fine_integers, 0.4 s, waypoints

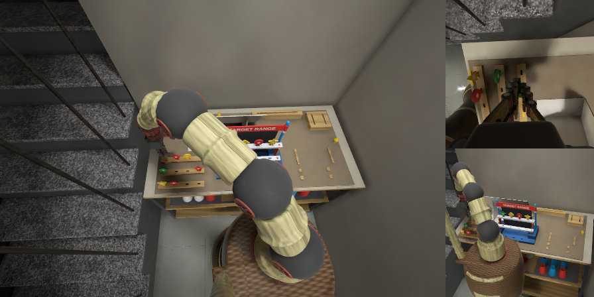R 554 421 124, 1 0 -100, 100 -9 1, 5. Base. Camera 44 190 1035, 48 -7 -88, -14 -99 1
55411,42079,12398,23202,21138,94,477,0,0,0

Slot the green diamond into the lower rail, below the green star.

48873,27859,18042,23213,21134,-36,1,-1,11,1
